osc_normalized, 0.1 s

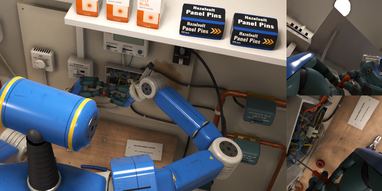R 594 -86 312, 37 92 -13, -2 -13 -99, 0, tips 15 38 124, 16 57 125, 7 45 63. L 617 -78 310, 0 -99 12, -2 -12 -99, 0, tips 16 -37 124, 17 -56 125, 6 -45 63. Camera -590 -215 1515, 70 0 -71, 6 -100 6

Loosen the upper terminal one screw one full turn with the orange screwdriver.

[0.039, -0.002, -0.024, -0.002, 0.004, -0.001, 0.99, 0.000, 0.000, 0.000, 0.000, 0.000, 0.000, 0.000, 0.000, 0.000, 0.000, 0.000, 0.000, 0.000, 0.000, 0.000, 1.00, 0.000, 0.000, 0.000, 0.000, 0.000, 0.000, 0.000, 0.000, 0.000]
